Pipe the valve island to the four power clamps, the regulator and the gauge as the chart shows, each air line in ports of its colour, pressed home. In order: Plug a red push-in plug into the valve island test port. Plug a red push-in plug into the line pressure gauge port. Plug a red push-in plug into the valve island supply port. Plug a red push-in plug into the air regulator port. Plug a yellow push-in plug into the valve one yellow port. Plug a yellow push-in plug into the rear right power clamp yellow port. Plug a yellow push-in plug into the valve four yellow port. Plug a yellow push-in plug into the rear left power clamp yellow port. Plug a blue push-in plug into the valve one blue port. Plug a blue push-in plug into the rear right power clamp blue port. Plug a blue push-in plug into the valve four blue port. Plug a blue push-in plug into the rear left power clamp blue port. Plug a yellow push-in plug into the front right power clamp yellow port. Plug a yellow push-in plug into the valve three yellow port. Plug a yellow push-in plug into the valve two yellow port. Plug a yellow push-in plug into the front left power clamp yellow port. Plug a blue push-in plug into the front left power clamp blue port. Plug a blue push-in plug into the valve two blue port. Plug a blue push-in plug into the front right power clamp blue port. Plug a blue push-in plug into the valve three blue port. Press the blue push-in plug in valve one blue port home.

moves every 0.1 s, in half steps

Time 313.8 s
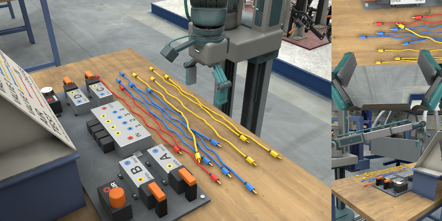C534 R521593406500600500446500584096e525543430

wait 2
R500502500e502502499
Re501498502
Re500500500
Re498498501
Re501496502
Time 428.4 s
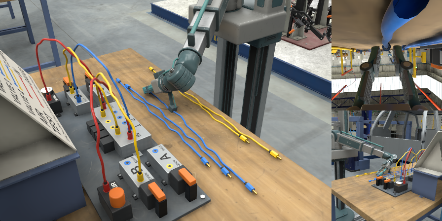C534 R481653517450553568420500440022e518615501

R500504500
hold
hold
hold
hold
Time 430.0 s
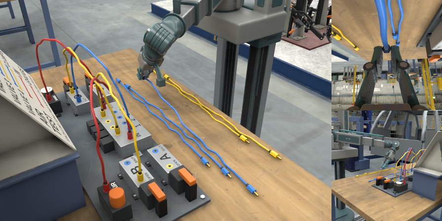C534 R476632508472580553411499454013e505587500

R485470462456544481500
R485476462456546483500
R486478464455546486500
R487478465455546489500
R489478464454546492500
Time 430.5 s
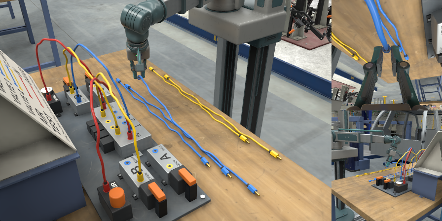C534 R474627500495595530401500485013e490574503

R490478466453546497500
R490480466452546500500
R492480465453546502500
R492480465453544504500
R492480462452544507500
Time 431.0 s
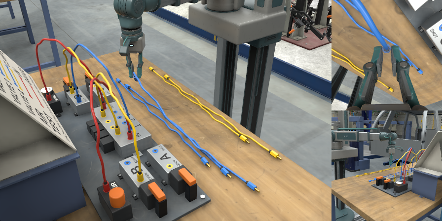C534 R472623493500600498401500517013e486568513

R490486459453546512500
R485492455454546513500
R476504444456544517500
R464516433455544519500
R449532418458542523500
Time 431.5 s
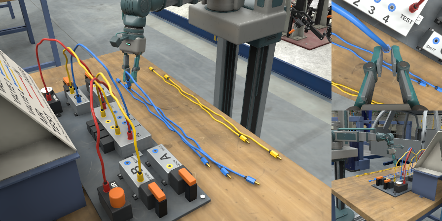C534 R467623482484594470412500547013e490570519

R440546412460538523500
R444554422470528520500
R455554438478518517500
R473538463
hold
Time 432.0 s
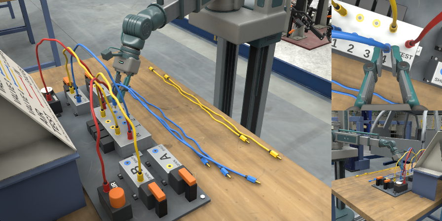C534 R458633469468585458421500561013e490583514

hold
hold
R500502500
hold
hold
R498506501
